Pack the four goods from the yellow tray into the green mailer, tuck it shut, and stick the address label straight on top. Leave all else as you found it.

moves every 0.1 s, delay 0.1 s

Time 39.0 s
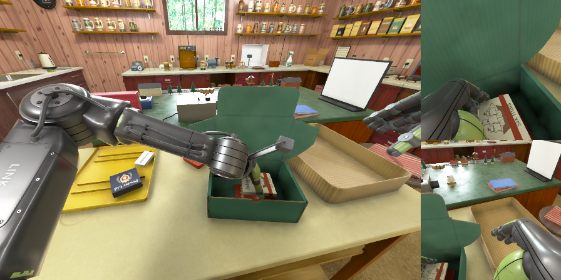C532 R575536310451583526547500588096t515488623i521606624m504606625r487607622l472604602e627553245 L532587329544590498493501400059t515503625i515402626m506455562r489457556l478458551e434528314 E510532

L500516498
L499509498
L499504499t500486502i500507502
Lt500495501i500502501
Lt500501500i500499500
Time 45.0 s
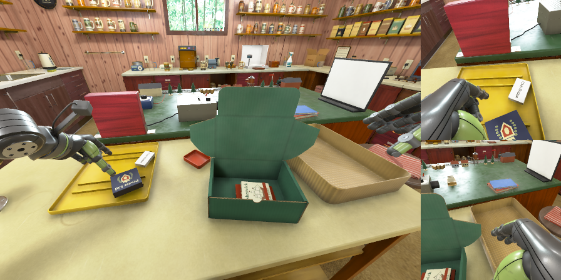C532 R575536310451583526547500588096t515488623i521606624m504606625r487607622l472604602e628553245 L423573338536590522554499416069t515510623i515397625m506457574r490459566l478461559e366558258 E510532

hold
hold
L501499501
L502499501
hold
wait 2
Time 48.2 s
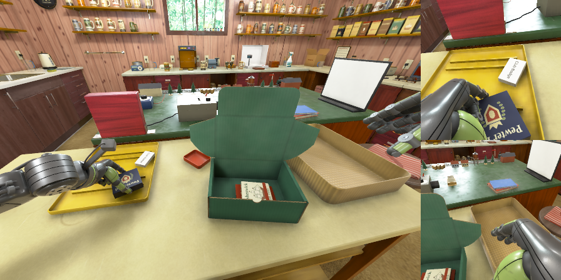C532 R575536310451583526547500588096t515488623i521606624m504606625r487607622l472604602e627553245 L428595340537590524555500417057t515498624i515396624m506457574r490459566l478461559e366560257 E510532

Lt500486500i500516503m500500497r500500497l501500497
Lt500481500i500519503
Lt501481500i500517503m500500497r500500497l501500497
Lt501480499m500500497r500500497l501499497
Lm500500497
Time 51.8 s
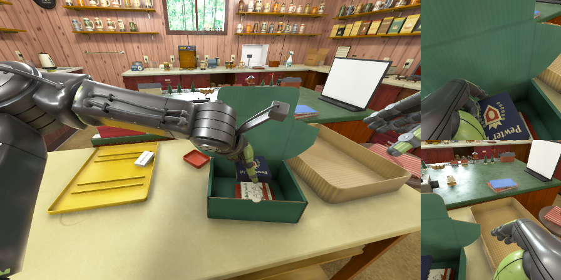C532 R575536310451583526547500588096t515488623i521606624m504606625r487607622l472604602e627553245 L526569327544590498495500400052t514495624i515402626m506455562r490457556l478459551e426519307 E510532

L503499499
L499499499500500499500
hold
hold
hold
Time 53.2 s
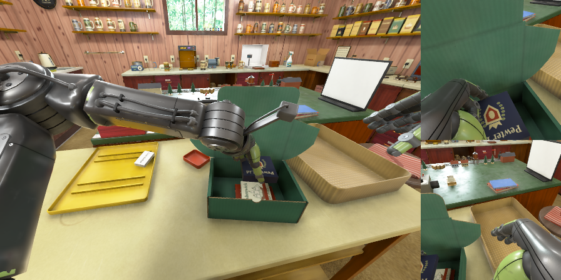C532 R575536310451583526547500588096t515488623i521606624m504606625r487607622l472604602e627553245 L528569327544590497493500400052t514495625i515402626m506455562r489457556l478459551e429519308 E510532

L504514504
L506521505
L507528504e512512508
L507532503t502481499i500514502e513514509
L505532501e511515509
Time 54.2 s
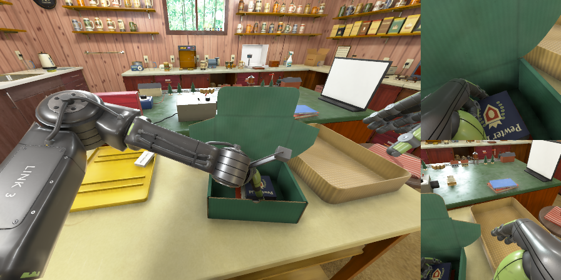C532 R575536310451583526547500588096t515488623i521606624m504606625r487607622l472604602e627553245 L534592330545590498493501400052t515495625i514401625m506455562r489457556l478459551e436531315 E510532

Lt500496500i500504501
Lt499502500i499500500
Lt499503500i500498500
Lt499505500i500497499
Lt499511500i500496499m500501505r500502504l500501504
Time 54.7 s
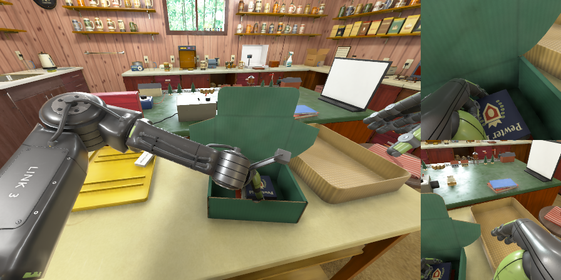C532 R575536310451583526547500588096t515488623i521606624m504606625r487607622l472604602e627553245 L534593331545589498493501400056t517497624i515397625m506455562r489457556l478459551e437532315 E510532

Lt498512499m500502507r500501504l500501503
Lt497512497m500502507r500502507l501502506
Lt499503499m500500506r500500505l501500503
Lt500499500m500500505r501501505l500500503
Lr501500505l500500502
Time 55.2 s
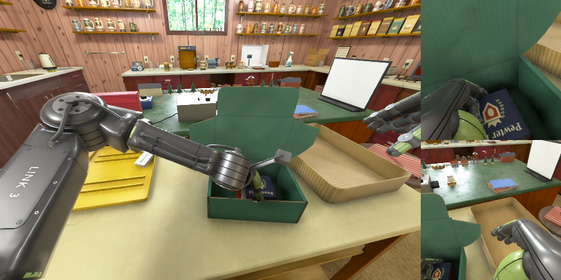C532 R575536310451583526547500588096t515488623i521606624m504606625r487607622l472604602e627553245 L534594331544590498493501400072t515512623i515393623m506457571r490460562l478460556e437532315 E510532

Lr500500505
Lr500500506l501501502
Li500501500r500499505
L498499499
L497493499i500502500r500499503
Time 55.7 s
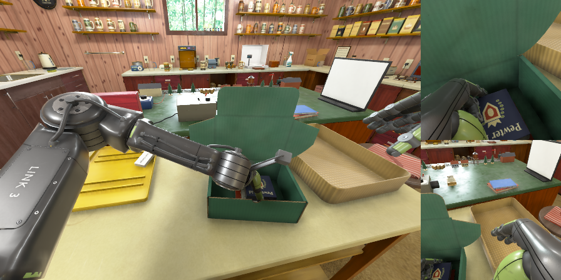C532 R575536310451583526547500588096t515488623i521606624m504606625r487607622l472604602e627553245 L534594331544590499494501400069t515509624i515393623m506457574r490461568l479461559e437531315 E510532

L496482499
L493470499r499499498e490483492
L486463499r500500496e483480489
L479462499t500497501i500501500e475482487
L470469499500501500500t500492502i500504501r500500497e466489487
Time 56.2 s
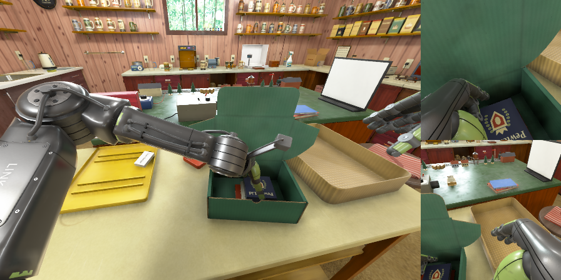C532 R575536310451583526547500588096t515488623i521606624m504606625r487607622l472604602e627553245 L531583330544590498493501400066t515509624i515399625m506457574r490459568l479461559e432526312 E510532

L461478499501502500500t500498501i500499500r500500499e458495485
L453485499501502499500t500495501i500499500r500500499e450503483
L449491498501502499500t500492501i500504501m500500497r500500497l500499498e446509480
L447493498500502500500t500485501i500512502l501500497e446512476
L447494499500502500500t500487501i500513502m500500497r500500497l501500497e448516472
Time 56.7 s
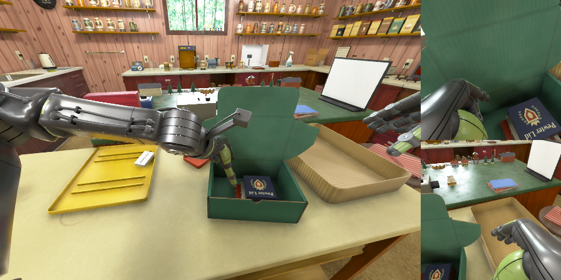C532 R575536310451583526547500588096t515488623i521606624m504606625r487607622l472604602e627553245 L510572330545589498491502400056t515501626i515404627m506457573r490460565l479461559e409524303 E510532

L447494501501503500500t500510498i500492498m500500503r500500502l500500502e449520468
L447496504501503500500r500500502l500500502e453524466
L447497507501502500500e458526465
L448498509501502500500r500500501l500500501
L449499512501502500500
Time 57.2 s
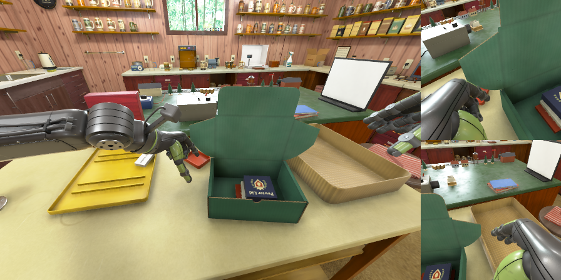C532 R575536310451583526547500588096t515488623i521606624m504606625r487607622l472604602e627553245 L485570331545589497486503401059t515503625i515402626m506457574r490460565l479461559e383536286 E510532

L450501515501502500500
L454502521501502500500
L458504527501502500500
L462506533501502500500
L465507537501502500500
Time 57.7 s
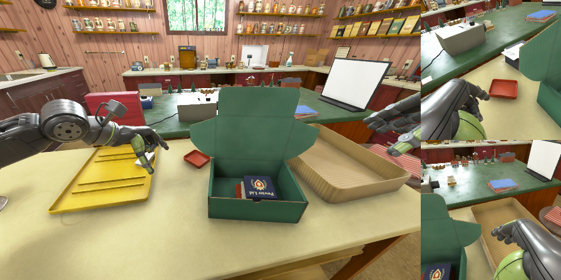C532 R575536310451583526547500588096t515488623i521606624m504606625r487607622l472604602e627553245 L457571341547588496482505402062t515506624i515401626m506457574r490460566l479461559e372549273 E510532

L467508540501502501500
L468508540501502501500e505497510
L467508540502502500500e507495513
L467508540502502500500
L471507536501502500500
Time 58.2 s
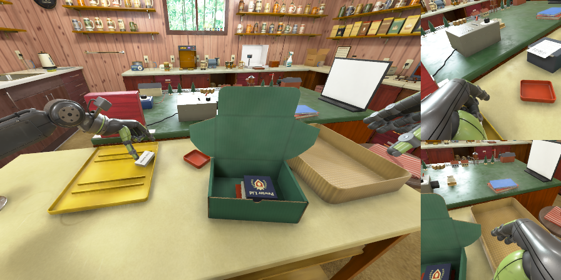C532 R575536310451583526547500588096t515488623i521606624m504606625r487607622l472604602e627553245 L441574360547588495478506403062t515506624i515401626m506457574r490460566l479461559e373549276 E510532

L475506530501502501500
L482504521
L489502513
L495500505
hold
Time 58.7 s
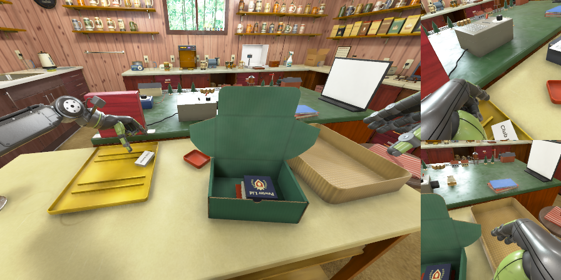C532 R575536310451583526547500588096t515488623i521606624m504606625r487607622l472604602e627553245 L428577376547588495475508404062t515506624i515401626m506457574r490460566l479461559e378548284 E510532

hold
hold
hold
L501498500
L502498500
hold
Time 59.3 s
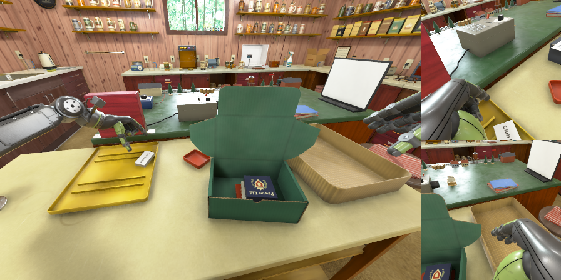C532 R575536310451583526547500588096t515488623i521606624m504606625r487607622l472604602e627553245 L427578377547588495475508403062t515506624i515401626m506457574r490460566l479461559e378548284 E510532

L501499499
hold
hold
L501503497
L503509495500501500500
L505516493
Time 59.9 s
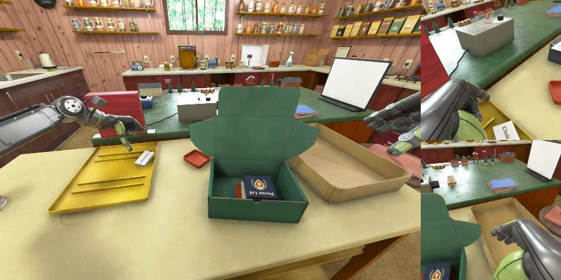C532 R575536310451583526547500588096t515488623i521606624m504606625r487607622l472604602e627553245 L428578377547588495475508404062t515506624i515401626m506457574r490460566l479461559e378549284 E510532

L506522492500501499500
L506526492
L506526493500501500500
L505522495
L503517498
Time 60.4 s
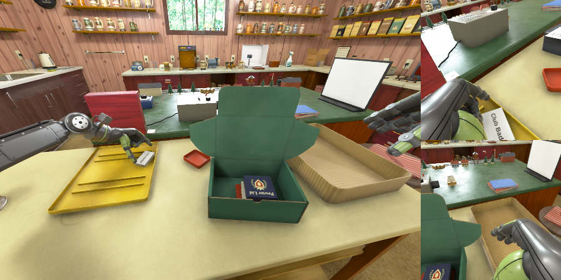C532 R575536310451583526547500588096t515488623i521606624m504606625r487607622l472604602e627553245 L431590374547588494473508404062t515506624i515401626m506457574r490460566l479461559e376553282 E510532

L502511499
L501506499
L501502499
hold
hold
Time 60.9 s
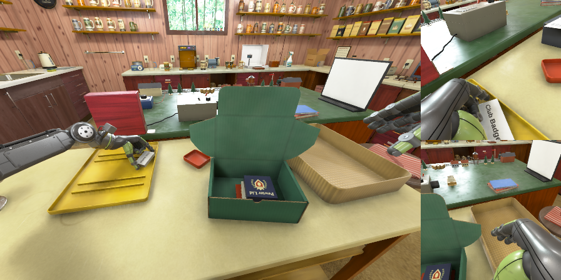C532 R575536310451583526547500588096t515488623i521606624m504606625r487607622l472604602e627553245 L432596373547588494473508404062t515506624i515401626m506457574r490460566l479461559e376554282 E510532

Lt500494500i500504500
hold
Lt500495500i500504500
Lt500495500i500504500
Lt500494500
Li500503500
Lt500495500i500503500
hold
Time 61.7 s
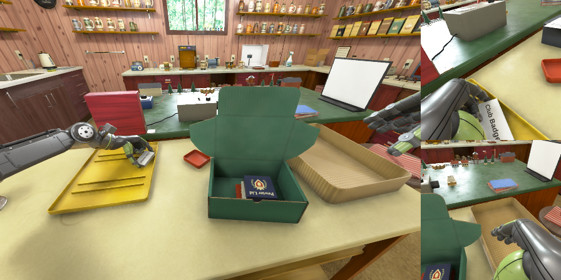C532 R575536310451583526547500588096t515488623i521606624m504606625r487607622l472604602e627553245 L432596373547588494473508404048t515496624i515408626m506457574r490460566l479461559e376554282 E510532

Lt500490501i500510501m500500497r500500498l500500498
Lt500483500i500517501r500500497
Lt501482499i501518500m500500497l501500497
Lm500500497r500500497
Lm500500497r500500497l501499498
Lm500500497r500500497l501499498
Lt500483499m500500497r500500497l500500498
Lm500500497l500500498
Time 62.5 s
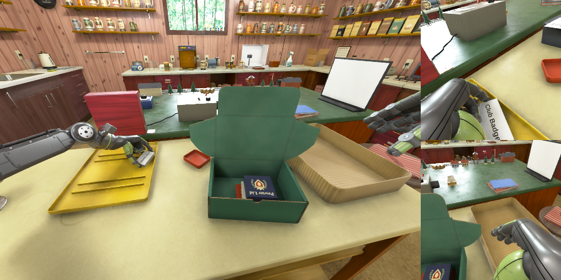C532 R575536310451583526547500588096t515488623i521606624m504606625r487607622l472604602e627553245 L432596373547588494473508404046t516494624i515410626m506456568r491460560l479460555e376554282 E510532

L500496499m500500497r500499497l500500498e500496499
L501493498e499495497
L503484496m500499498r499499498l500499498e499495498
L505476493500499500500e498494496
L510468487500498499500e496493492
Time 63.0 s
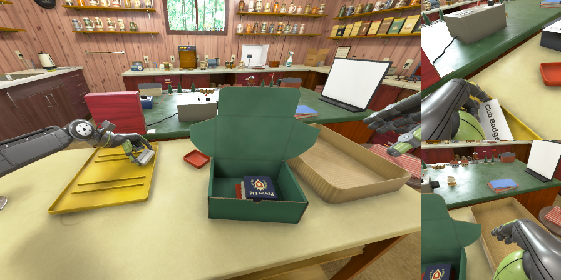C532 R575536310451583526547500588096t515488623i521606624m504606625r487607622l472604602e627553245 L433592372547588494473508404046t515494624i515410626m506456564r490459557l479459552e376553282 E510532

L514464481499498499500t501483499m500499499r500498499l500499499e495492489
L519464475499498499500
L524469469499498500500
L528476464499498500500
L530481461498498499500
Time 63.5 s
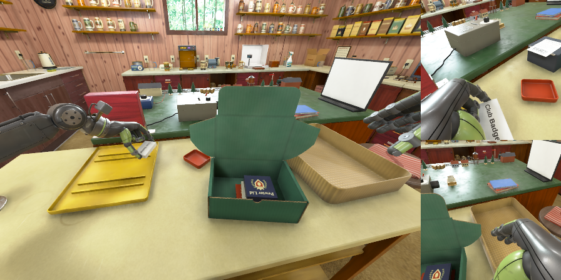C532 R575536310451583526547500588096t515488623i521606624m504606625r487607622l472604602e627553245 L441577361548588495477507403047t515494624i515410626m506455563r490457556l478458551e373549276 E510532

L531483459498498498500
L532484459498498499500
L534486462498498499500
L537488467498498499500
L542491473498498499500e509482514
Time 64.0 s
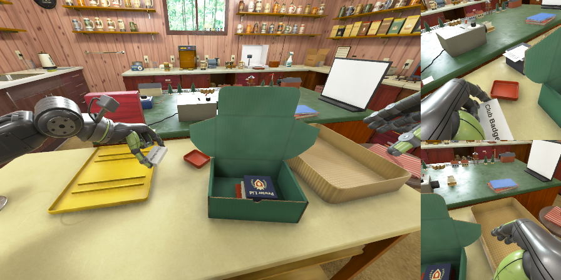C532 R575536310451583526547500588096t515488623i521606624m504606625r487607622l472604602e627553245 L459568339549587495482505402047t515494624i515410626m506455563r490457556l478458551e371549272 E510532

L546494479e515475521
L550497484499498499500
L552500488498498499500
L552501490498498499500
L553501492498498499500e542471534
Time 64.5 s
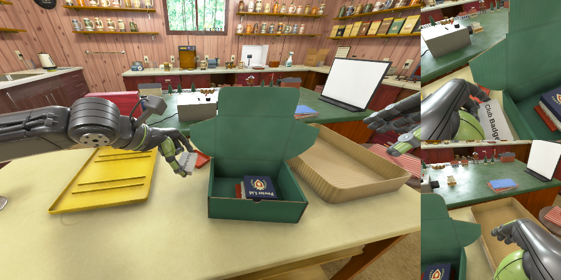C532 R575536310451583526547500588096t515488623i521606624m504606625r487607622l472604602e627553245 L481567330550587495486503401047t515494624i515410626m506455563r490457556l478458551e381536284 E510532

L553501495498498499500e546472532
L552501497499497499500e549476529
L552501498499497499500e552481527
L551502499499498499500e553485523
L547502499499498499500e549488518
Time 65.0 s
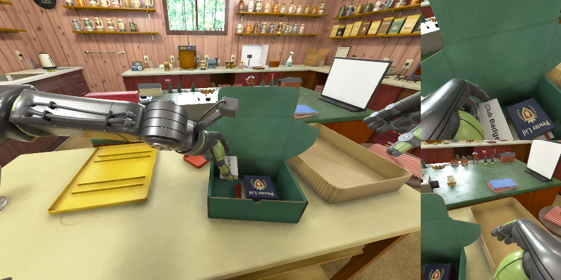C532 R575536310451583526547500588096t515488623i521606624m504606625r487607622l472604602e627553245 L510568327550586495490500400047t515494624i515410626m506455563r490457556l478458551e406523301 E510532

L539501499499498499500e542492513
L527500499
L516500499500499499500
L507499499
hold
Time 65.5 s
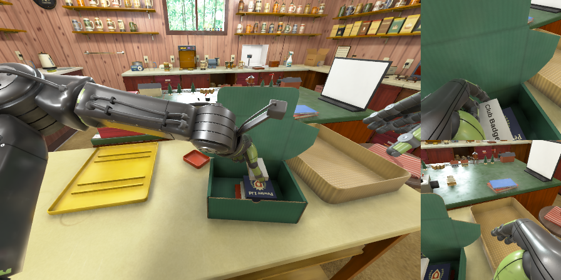C532 R575536310451583526547500588096t515488623i521606624m504606625r487607622l472604602e627553245 L529569327551586495493498400047t515494624i515410626m506455563r490457556l478458551e425519307 E510532

hold
Lt502483499
hold
hold
L498499500
L497499500
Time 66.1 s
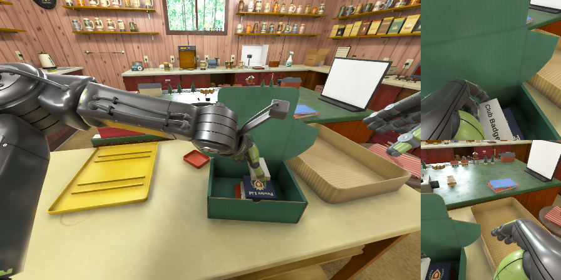C532 R575536310451583526547500588096t515488623i521606624m504606625r487607622l472604602e627553245 L529569327552586495493498400047t516494624i515410626m506455563r490457556l478458551e426519307 E510532

hold
hold
hold
L500502500
L501506502
L503513504
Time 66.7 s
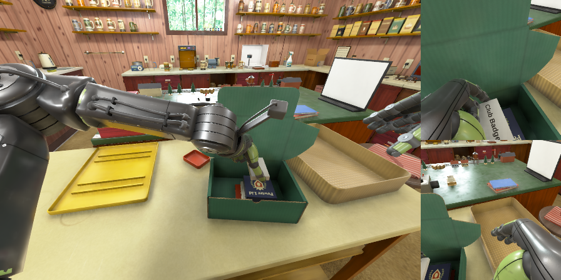C532 R575536310451583526547500588096t515488623i521606624m504606625r487607622l472604602e627553245 L529569327552586495493498400047t516494624i515410626m506455563r490457556l478458551e426520308 E510532

L505518505
L506524505e511510507
L507528504e512511508
L506527502
L504523501
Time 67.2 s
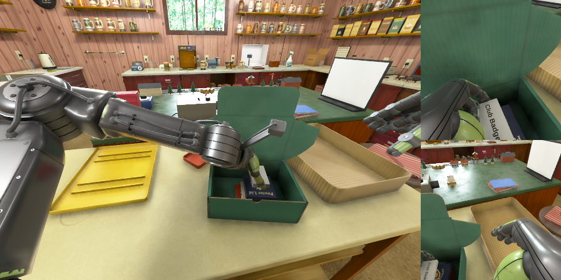C532 R575536310451583526547500588096t515488623i521606624m504606625r487607622l472604602e627553245 L532580330552586495493498400047t516494624i515410626m506455563r490457556l478458551e430524311 E510532

L501517500
L500511499
L499506499
L499505499t499487500i500513501
L499504499t499496500i500504500
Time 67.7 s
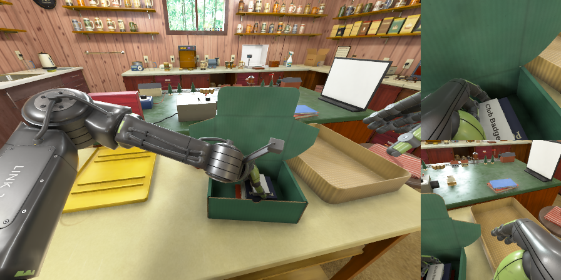C532 R575536310451583526547500588096t515488623i521606624m504606625r487607622l472604602e627553245 L534588330552585495494499400047t517494624i516410626m506455563r490457556l478458551e433530314 E510532

Lt499501500i500499500
Lt499503500i500497500
Lt499505500i499495500
Lt499510500i499493500m500501505r500502504l500501504
Lt499508500i499491499m500502507r500501504l500501503
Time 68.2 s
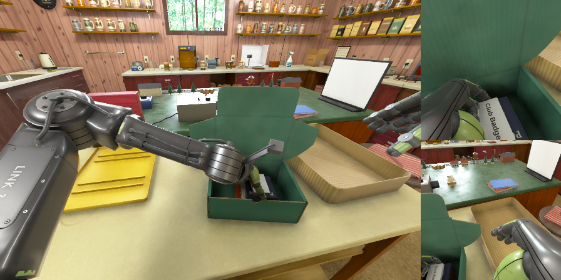C532 R575536310451583526547500588096t515488623i521606624m504606625r487607622l472604602e627553245 L534589331552585496494499400051t517497624i516407626m506455563r490457556l478458551e433530314 E510532

Lt499504500i499494499m500502508r500502507l501502505
Li500501500m500500506l500500503
Li500504501r500500504l500500503
Lm500500502r500500502l500500502
Li500498499m500500501r500500502
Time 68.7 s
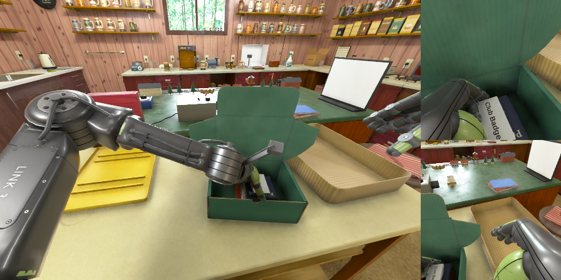C532 R575536310451583526547500588096t515488623i521606624m504606625r487607622l472604602e627553245 L534590330552585495494498400060t515505625i515402626m506456573r490460563l478460556e433530314 E510532

Li500498498l500500501
Li500497498r500500501l500500501
Li500497497r500500501
L499499498i500495496
Li500498498
Li500500501l501501501
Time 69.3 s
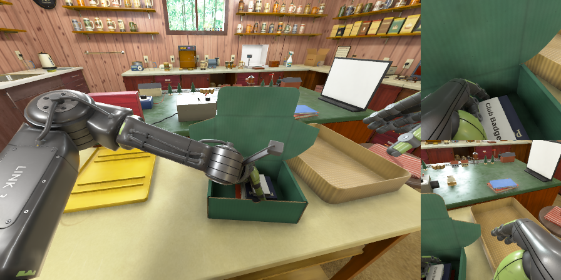C532 R575536310451583526547500588096t515488623i521606624m504606625r487607622l472604602e627553245 L534590330552585495494498400061t515505625i515401624m506456574r490460566l478460559e433530314 E510532

Li500502502
hold
hold
L499496499i500501500
L498491499
L495483498e496488494
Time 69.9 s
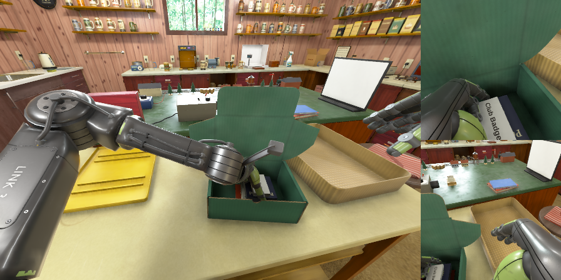C532 R575536310451583526547500588096t515488623i521606624m504606625r487607622l472604602e627553245 L534590330552585495494498400061t515505625i515401625m506456574r490460566l479461560e433530314 E510532

L492476496
L489468493
L487464490
L487465488
L488470487e488483487
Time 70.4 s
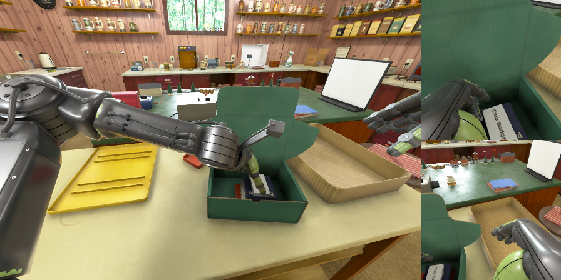C532 R575536310451583526547500588096t515488623i521606624m504606625r487607622l472604602e627553245 L529576327552585495494499400060t515505625i515402625m506456574r490460566l479461560e427523310 E510532

L491478490
L494486493
L497494496
hold
hold
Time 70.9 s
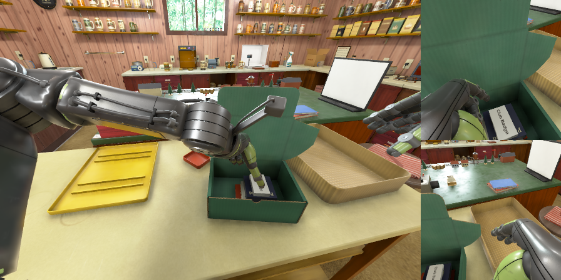C532 R575536310451583526547500588096t515488623i521606624m504606625r487607622l472604602e627553245 L526566323552586495493499400060t515505625i515402625m506456574r490460566l479461559e423517305 E510532

L499499500
hold
hold
hold
L499499501
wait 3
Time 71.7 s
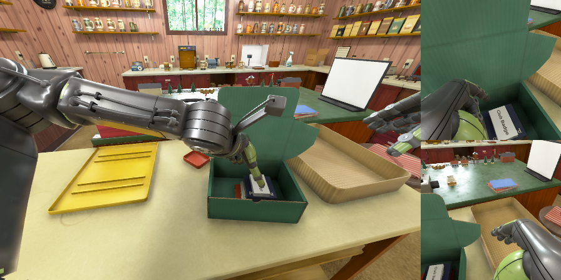C532 R575536310451583526547500588096t515488623i521606624m504606625r487607622l472604602e627553245 L526566323552586495493498400060t515505625i515402625m506456574r490460566l479461560e423517305 E510532

Le500505503
Le500517510
Le500527515
Le502531516
L499500499e503530514
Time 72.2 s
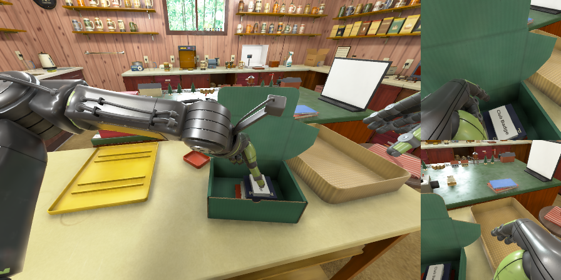C532 R575536310451583526547500588096t515488623i521606624m504606625r487607622l472604602e627553245 L526566323552586495493498400060t515505625i515402625m506456574r490460566l479461560e423524309 E510532

Le505530513
Le506530512
hold
Le503508503
hold
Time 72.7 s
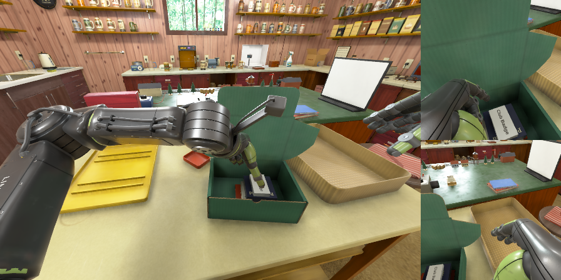C532 R575536310451583526547500588096t515488623i521606624m504606625r487607622l472604602e627553245 L526566323551586495493498400060t515505625i515402625m506456574r490460566l479461560e424538315 E510532

hold
hold
L499499500500499500500m500500501
Lt500501500i501498500m500500510r500501504l500500501
Lt500504500i504495500m499493530r499501521l501503511
Lt500506499i505494499m498465546r497477548l499493536
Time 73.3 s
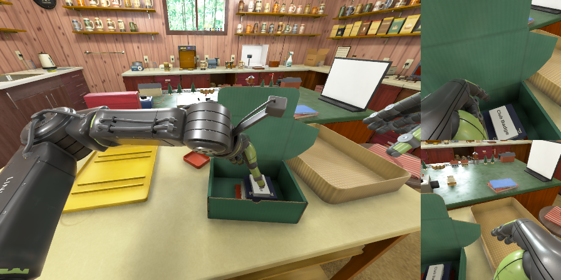C532 R575536310451583526547500588096t515488623i521606624m504606625r487607622l472604602e627553245 L526567323551586495494498400061t515505625i515402625m506457577r490460567l479461560e425539315 E510532

Lt500506499i505495499m498445538r497445550l495462546
Lm499452518r498435529l490436529
Lr500463508l494445506
Lm500486500r501484498l498470493
Lm500492500r500493499
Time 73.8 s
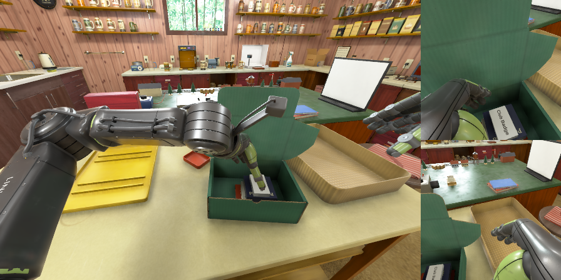C532 R575536310451583526547500588096t515488623i521606624m504606625r487607622l472604602e627553245 L526567323551586495494498400096t515512623i521396625m504401625r487400623l471405607e425539315 E510532

hold
Rt500504501i500496501m500495500r500495500l500497502 L498498499t500492501i500504501m500505500r500503499l501504502
R495502501500499500500t500512501i500488501m500488500r500488500l500491505 L497495499501500500500t500484501i500512501m500512500r500511499l501510505
R491505503500497499500i500486501m500488500r500488500 L495491500502500501500t500485501m500512500r500511500l500511505
R484511506500494498500t500512500i500489500m500488500r500488500l501491504 L492484501503500502500t500488500i500508499m500511500r500512500l500511503
